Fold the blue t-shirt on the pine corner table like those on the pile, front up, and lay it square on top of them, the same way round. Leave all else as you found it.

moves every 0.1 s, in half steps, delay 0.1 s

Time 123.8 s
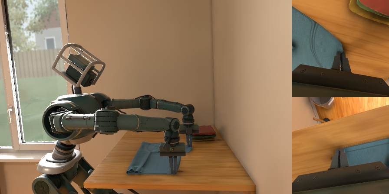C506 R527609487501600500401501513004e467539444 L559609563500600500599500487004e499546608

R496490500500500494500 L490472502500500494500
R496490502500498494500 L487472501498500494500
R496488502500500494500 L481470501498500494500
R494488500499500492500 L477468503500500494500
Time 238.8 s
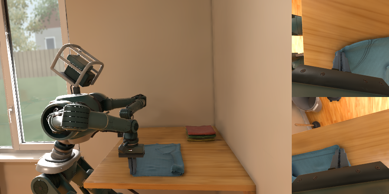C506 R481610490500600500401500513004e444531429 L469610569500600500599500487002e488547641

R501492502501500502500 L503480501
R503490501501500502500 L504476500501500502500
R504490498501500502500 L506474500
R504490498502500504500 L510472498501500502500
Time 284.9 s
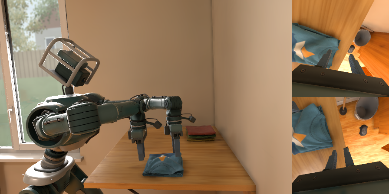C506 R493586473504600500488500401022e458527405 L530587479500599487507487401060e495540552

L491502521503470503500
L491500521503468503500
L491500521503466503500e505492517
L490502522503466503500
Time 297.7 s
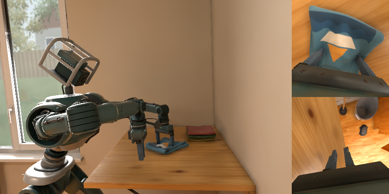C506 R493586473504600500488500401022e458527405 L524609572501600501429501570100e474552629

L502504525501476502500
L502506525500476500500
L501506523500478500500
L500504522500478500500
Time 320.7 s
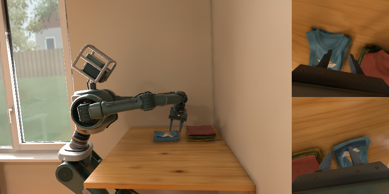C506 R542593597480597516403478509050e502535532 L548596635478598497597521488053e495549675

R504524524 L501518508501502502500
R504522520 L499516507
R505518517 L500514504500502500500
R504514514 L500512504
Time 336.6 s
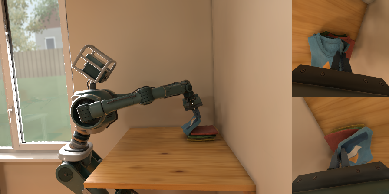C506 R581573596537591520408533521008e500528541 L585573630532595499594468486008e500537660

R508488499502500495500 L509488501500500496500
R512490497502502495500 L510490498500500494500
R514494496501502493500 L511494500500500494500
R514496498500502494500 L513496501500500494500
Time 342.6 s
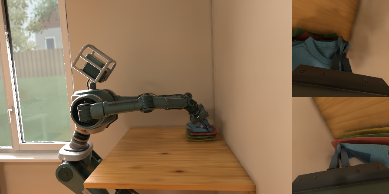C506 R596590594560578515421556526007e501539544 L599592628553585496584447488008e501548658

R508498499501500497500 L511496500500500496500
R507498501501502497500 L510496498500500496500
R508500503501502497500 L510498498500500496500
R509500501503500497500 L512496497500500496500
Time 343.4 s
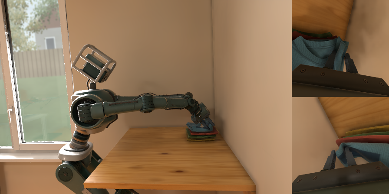C506 R599588594565575516425559529029e501539545 L603590628558581496581442488030e501548656

hold
L502500499
hold
hold
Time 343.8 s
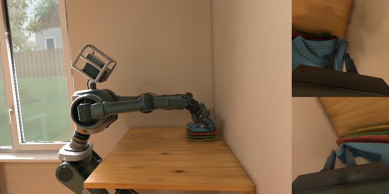C506 R600588594565575516425559529029e500540546 L604590627558581496580442488030e501548656

hold
R503500501503500497500 L502500499499502498500
R504500500504502494500 L506500498500502496500
R506498500504502494500 L508500499500500494500
R508498499504502494500 L508500499500500494500
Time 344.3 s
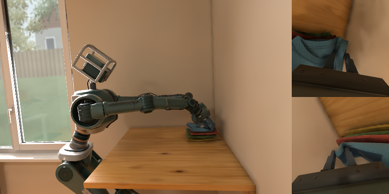C506 R600588594566573516426560530029e501540544 L604589627560580495579440487030e501548656

R508500499503502492500 L509500501500500494500
R509500501503502492500 L508498499500500494500
R509498501503504492500 L510498498499500492500
R510498498505504491500 L511498500499502492500
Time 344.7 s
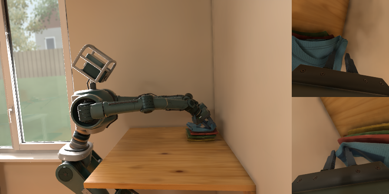C506 R601588594570569517430563532029e501539543 L606589627563577495576437488030e501549657

R511498500505502491500 L513498499499502492500
R512496497506502493500 L514496498501500491500
R512496497508502492500 L514496498501500491500
R512496497508504492500 L515494500501500491500
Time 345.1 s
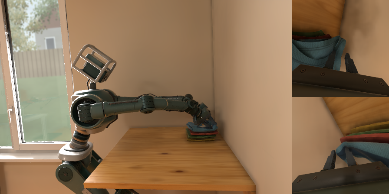C506 R604587594574564518434566536029e501540542 L608588627568573494572432488030e501549657

R512494497508504492500 L513492499501500491500
R508490499508502492500 L508490499501500493500
R503484497504500498500 L500484500501500497500
R495476498500498504500 L494476500501500502500
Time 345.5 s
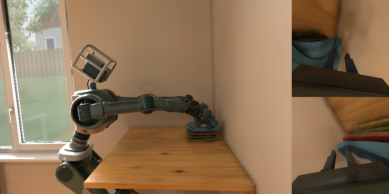C506 R606586593578559520439567542029e501540541 L611587627572569494568428487030e501550656

R489468500497496508500 L490470502500500504500
R487466499497496508500 L490470502500500506500
R487472499497496508500 L489474500501500508500
R487478499496496510500 L487478499499500509500
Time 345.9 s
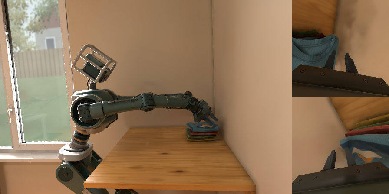C506 R604579593575563521434565539029e501534538 L609581627570571495570430487030e501546657

R487482501496496510500 L486482502499500509500
R486482502496498510500 L486484504499500509500
R486484502496498510500 L487484501499500509500
R486486502496496510500 L486486502501498508500
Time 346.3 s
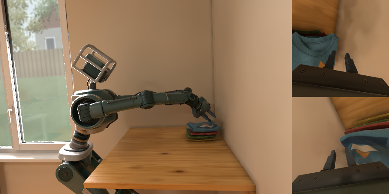C506 R601575593570569521429561536029e501533539 L606577627566575495574434487030e501544658

R486490502495496509500 L486488502501498508500
R485490500497496508500 L486488502501500508500
R485492500497496508500 L486490502499500509500
R487492499497498508500 L484492503499500509500
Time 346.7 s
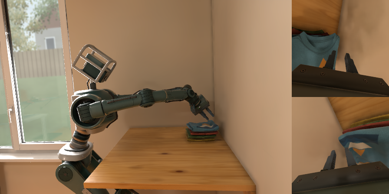C506 R598573593564574520424557532029e501531539 L603574627561579495578439487030e501541658

R486496504497498508500 L486494504500500506500
R486498504497498508500 L486494502500500506500
R487498501496498506500 L487496501500500506500
R489498500498498505500 L489496500500500506500
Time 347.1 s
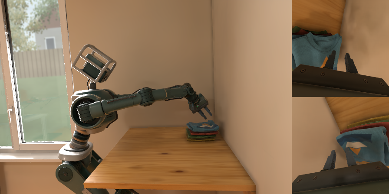C506 R595572593559578520420553529029e500529540 L600573628556583496582444487030e501540659

L493498503
hold
L500500500
hold
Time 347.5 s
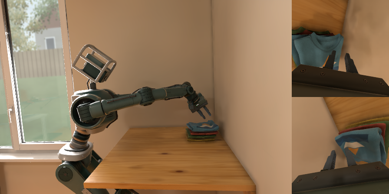C506 R594571594558579520419552528029e500529539 L599572628554584496583446487030e501540659

R500500500498500501540 L500500500500500500540
R494500500499500503540 L494498502499500503540
R488498503500498506540 L490496502500498506540
R484494503499498509540 L486494502499498509540
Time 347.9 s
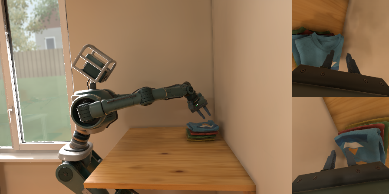C506 R592571594556581519418550527029e500528539 L598572628553585496584447487047e501539659

R479494502498498512540 L480496500500500511540
R476494504497496514540 L476496504501500513540e496484506
R471494503498496516540 L471494503500500515540
R466494506498496516540 L469494504501500517536
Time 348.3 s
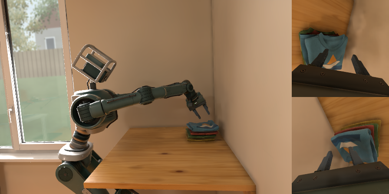C506 R588570594549585519414544525056e500528540 L594571629546589496588454487079e500537659

R461496506499494518540 L465496504500500520500
R457498505498494520540 L460496504500498520500
R454498504498494520500 L459496506500498522500
R451498508498494520500 L455500506501500523500
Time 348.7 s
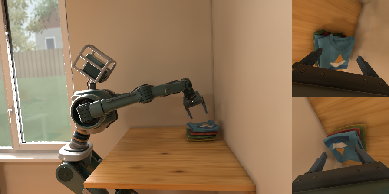C506 R580569595536591520408532521092e500526540 L586570630533594497593466488110e500535660

R448502506499496522500 L452502505501500523500
R444504506497496523500 L450504506500500522500
R444506506497496523500 L450504504500500522500
R444506506499496522500 L448508505501500523500
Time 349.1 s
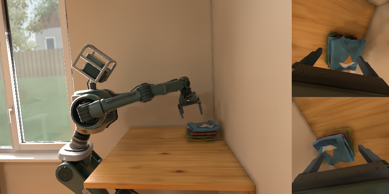C506 R567570597519596519403516516110e499524538 L574570631516599497598484488110e499535663

R444508506499496522500 L450508504501500523500
R446510505499496522500 L451510503500500522500
R448512506500496520500 L452510505500500520500
R450512506499496518500 L454510504499500518500
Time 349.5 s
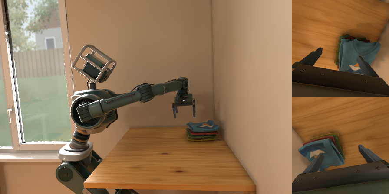C506 R557571598505598518401502514110e500524537 L565572632502600498599498487110e499536665

R454512504499496518500e500496494 L458510503501500517500e494504518
R458510504500498515500e499496492 L462510503502500514500e496496517
R464510502498498512500 L468508502501500513500e492488516
R470508502498498510500 L475506502500500511500e494494511
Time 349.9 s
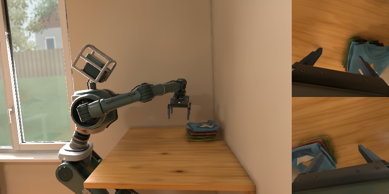C506 R547574599493598517401491512110e500524534 L556574633491600498599509488110e498537669

R477506503499498509500 L478506500499502509500e497496508
R488504503
hold
hold
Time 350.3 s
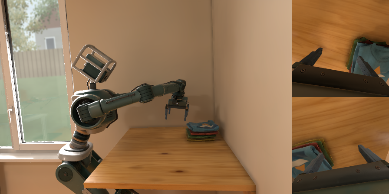C506 R543575599488598517402486511110e500524533 L553575633486599498598514487110e497536671

hold
R506500500499500498460 L504500500499500498460
R514500498500500496460 L511500500500498496460
R523500497500502494460 L517500499500498494460
R527502497499502492460 L519500499499500492460
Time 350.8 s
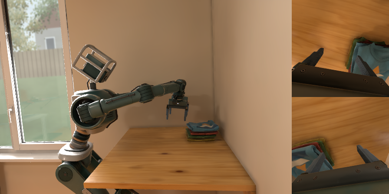C506 R545575599490598517401488511096e500524534 L554575633487599498598513487098e497536671

R530502498501502491460 L523500499501500491460
R534500499500502489460 L525500498500500489460
R540500496499502487460 L529502497500500489460
R542502497501502487460 L532502499499500487460
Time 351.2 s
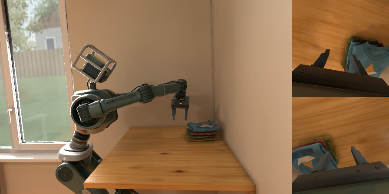C506 R552575598497599517401495512056e500525537 L559575632495600498599505487057e498535669

R544502497501502487462 L536504498499500487461
R544502497500502485500 L537504495498500486500
R545500498499502483500 L538504497500500485500
R547502498499502483500 L539504499500498485500
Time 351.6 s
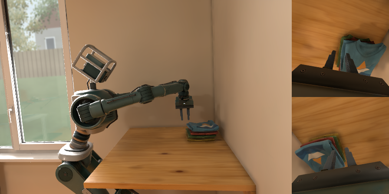C506 R560575598506598517401504514024e500526540 L566576632503600497599497487026e498536666

R548502500499504483500 L540504498500500485500
R548504500499504483500 L542506496499500483500
R548506500501502482500 L544508497499500483500
R545510498502502484500 L544510497500500485500
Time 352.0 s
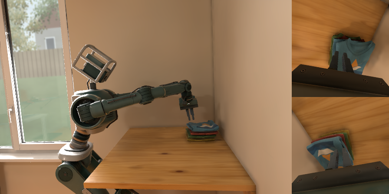C506 R571576598520597516403517516013e499529546 L575577631516599497598484488014e500536663

R543512499500504485500 L544514497500500485500
R539514501500504485500 L542516496498500486500
R536514502500502485500 L536518498498500486500
R530516498500502485500 L529518497501500487500
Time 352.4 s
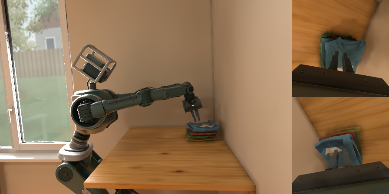C506 R580579598531594517406528518013e498533552 L584580630526597496596474488014e501538658

R522518500500502489500 L523518497500500489500
R517518499501502491500 L516520497499500492500
R512520503500502494500 L511520500500500494500
R508522499 L506520500
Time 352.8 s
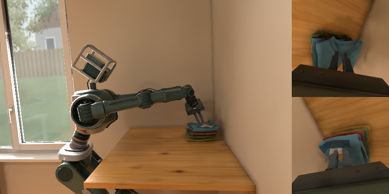C506 R584582598538591516408534519013e499535551 L589583630532595496594468488014e501540658

R504520500499500498500e497508503 L504520498e499502503
R504516498e502508499 L502518499499500498500
R503510501 L501508502
hold
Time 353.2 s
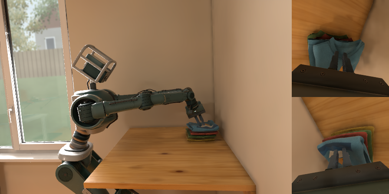C506 R586586598540590516409536520013e499537552 L590588630534594496593466488014e501541659

hold
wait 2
R500500500 L500502500
R500504500 L500506500
R500510500 L500510500
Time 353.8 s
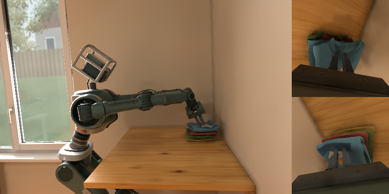C506 R586587598539591516409536520013e498538553 L589588630534594495593466488014e501542659

R500512500 L500512500
R500512500 L500512500
R500512500 L500510500
R500512500 L500510500
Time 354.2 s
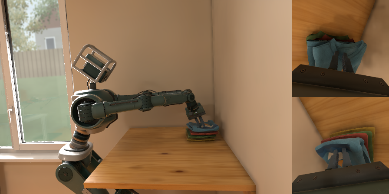C506 R586589598539591516409536520013e498539553 L589590630534594495593466488014e501543659

R500512500 L500510500
R500512500 L500512500
R500512500 L500512500
R500500500 L500500500
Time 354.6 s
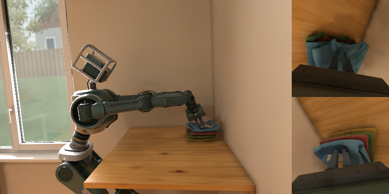C506 R586591598540590516409536520013e499540552 L589592630534594496593465488014e501544659

R500498500500500500500
hold
hold
hold
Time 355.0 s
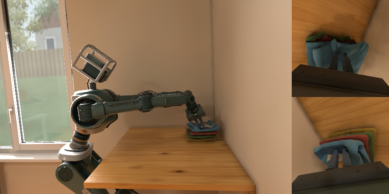C506 R586591598540590516409536520013e499540552 L589592630534594495593466488014e501544659

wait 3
R500502500 L502502499
L502504499
R500504500
L500504500
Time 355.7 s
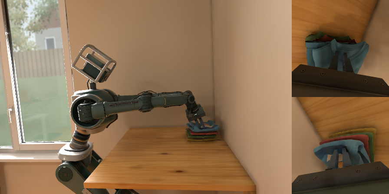C506 R586591598540590516409536520013e499540552 L590593630534594495593466488014e501544659

L502504499
L503504501
L502504499
hold
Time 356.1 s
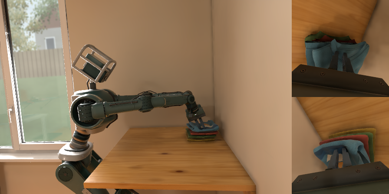C506 R586591598540590516409537520013e499540552 L590593630534594495593466488014e501544659

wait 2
R500504500
L500504500501500502500
R498504501
R496504502 L498504501
R496504502 L496504502
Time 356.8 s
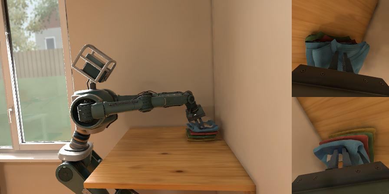C506 R586591598540590516409537520013e499539551 L590593630533594496593466488014e501544658

R494504502 L496504502
R492504501501500502500 L496504502501500502500
R492506501 L494506500
R493506503 L494506500
